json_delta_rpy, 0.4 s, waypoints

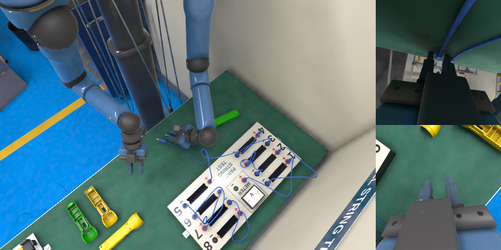R 340 -229 90, 46 -30 -83, -54 -84 0, 30. L 253 -21 18, -60 -43 -67, 58 -81 0, 21. Base. Camera 657 -171 1011, -38 22 -90, 51 86 -1

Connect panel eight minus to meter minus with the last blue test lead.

{"right": {"position": {"x": -0.1, "y": 0.1, "z": 0.1}, "rotation": {"roll": 0.0, "pitch": -0.1, "yaw": -0.1}}, "left": {"position": {"x": 1.6, "y": -0.9, "z": 3.7}, "rotation": {"roll": -0.2, "pitch": 0.2, "yaw": 0.2}, "grip": 0.00}, "base": {"forward": 0.0, "left": -0.1, "turn_left": 0.0}}
